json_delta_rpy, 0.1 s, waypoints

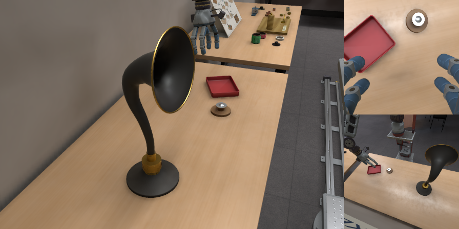R 792 -71 214, -17 18 -97, 21 97 14, 100, tips 18 -58 147, 18 57 147, -18 57 147, -18 -57 147. Camera 478 1095 677, 31 -78 -54, -93 -36 -2

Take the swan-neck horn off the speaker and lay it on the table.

{"arm": {"position": {"x": 13.2, "y": 104.5, "z": 17.8}, "rotation": {"roll": 10.6, "pitch": 14.3, "yaw": -11.3}, "grip": 0.62, "thumb": {"thumb_x": 0.0, "thumb_y": 6.7, "thumb_z": 0.0}, "index": {"index_x": 0.0, "index_y": -15.7, "index_z": 0.0}, "middle": {"middle_x": 0.0, "middle_y": -15.7, "middle_z": 0.0}, "ring": {"ring_x": 0.0, "ring_y": 15.7, "ring_z": 0.0}}}
